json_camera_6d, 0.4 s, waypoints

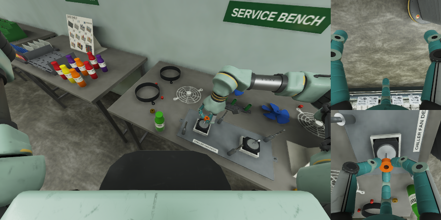R 215 40 571, 0 62 79, -88 37 -29, 20, tips 0 -18 146, 16 9 146, -15 10 146. L -587 102 233, 0 62 79, 100 0 0, 142, tips 0 82 147, 71 -41 147, -71 -41 147. Base. Head 0 52. Camera 587, 0 -62 -79
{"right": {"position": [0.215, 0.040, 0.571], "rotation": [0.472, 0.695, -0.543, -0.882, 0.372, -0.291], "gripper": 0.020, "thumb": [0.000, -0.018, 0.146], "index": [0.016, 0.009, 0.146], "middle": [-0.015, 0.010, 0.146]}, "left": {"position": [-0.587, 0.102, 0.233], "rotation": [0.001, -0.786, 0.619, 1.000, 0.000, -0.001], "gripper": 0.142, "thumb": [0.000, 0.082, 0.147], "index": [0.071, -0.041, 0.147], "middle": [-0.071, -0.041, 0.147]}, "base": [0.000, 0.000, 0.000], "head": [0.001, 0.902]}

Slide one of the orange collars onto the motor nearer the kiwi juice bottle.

{"right": {"position": [0.215, 0.059, 0.595], "rotation": [0.472, 0.695, -0.543, -0.882, 0.372, -0.291], "gripper": 0.005, "thumb": [0.000, -0.009, 0.142], "index": [0.003, 0.001, 0.139], "middle": [-0.003, 0.004, 0.140]}, "left": {"position": [-0.587, 0.102, 0.233], "rotation": [0.001, -0.786, 0.618, 1.000, 0.000, -0.001], "gripper": 0.142, "thumb": [0.000, 0.082, 0.147], "index": [0.071, -0.041, 0.147], "middle": [-0.071, -0.041, 0.147]}, "base": [0.000, 0.000, 0.000], "head": [0.001, 0.902]}
